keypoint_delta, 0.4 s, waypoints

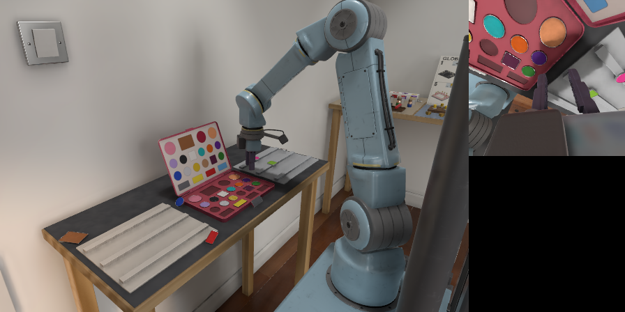R 47 390 867, -2 100 -3, -20 3 98, 31. Camera 441, 0 38 92, 100 1 0

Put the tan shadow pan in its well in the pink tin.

R597497658475489467474501465
